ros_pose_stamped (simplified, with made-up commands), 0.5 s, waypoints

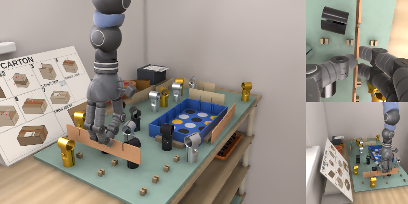R 528 -787 101, 9 1 -100, 99 12 9, 0, tips 0 -10 175, 15 9 177, -15 9 177. Base. Camera 949 -264 470, -70 -60 -38, -65 76 -1
pose: {position: {x: 0.5285, y: -0.7871, z: 0.1014}, orientation: {x: 0.661, y: 0.749, z: 0.035, w: 0.029}}
gripper: {position: 0.0000}
thumb: {thumb_x: 0.0000, thumb_y: -0.0104, thumb_z: 0.1754}
index: {index_x: 0.0152, index_y: 0.0087, index_z: 0.1773}
middle: {middle_x: -0.0152, middle_y: 0.0090, middle_z: 0.1774}
base: {forward: 0.0000, left: 0.0000, turn_left: 0.000}

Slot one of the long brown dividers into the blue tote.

pose: {position: {x: 0.4721, y: -0.7824, z: 0.1814}, orientation: {x: 0.564, y: 0.825, z: 0.033, w: 0.027}}
thumb: {thumb_x: 0.0000, thumb_y: 0.0122, thumb_z: 0.1632}
index: {index_x: 0.0152, index_y: -0.0091, index_z: 0.1688}
middle: {middle_x: -0.0152, middle_y: -0.0099, middle_z: 0.1684}
base: {forward: -0.0001, left: 0.0000, turn_left: 0.000}
